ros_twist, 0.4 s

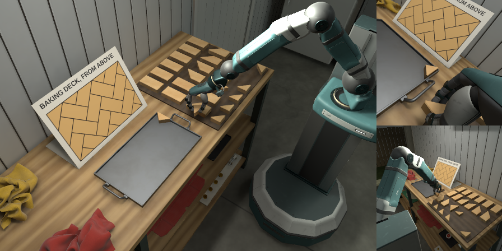R 441 -484 71, 21 9 -97, 32 -95 -2, 20, tips 15 28 124, 20 60 125, 4 68 125. Base. Camera 1249 94 1114, -52 -40 -76, -63 78 3

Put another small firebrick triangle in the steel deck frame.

twist: {linear: {x: 0.002, y: 0.002, z: -0.001}, angular: {x: 0.00, y: 0.00, z: 0.00}}
gripper: {position: 0.006}
thumb: {thumb_x: 0.000, thumb_y: 0.000, thumb_z: 0.000}
index: {index_x: 0.000, index_y: 0.000, index_z: 0.000}
middle: {middle_x: 0.000, middle_y: 0.000, middle_z: 0.000}
cmd_vel: {linear: {x: 0.090, y: 0.004}, angular: {z: 0.225}}
